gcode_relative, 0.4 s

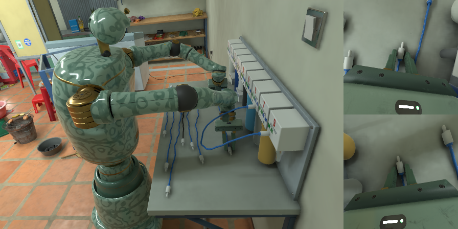R 578 -93 15, -1 -51 -86, -100 1 0, 23. L 582 426 16, -1 50 -87, 100 -1 -1, 23. Base. Camera 439 -826 664, -11 84 -53, 99 6 -11

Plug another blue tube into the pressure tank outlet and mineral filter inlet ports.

T1 G91 G1 X0.3 Y-0.1 Z2.9 A0.0 B0.0 C0.0 S0.2
T2 G91 G1 X0.4 Y-0.4 Z3.0 A0.0 B0.0 C0.0 S0.2
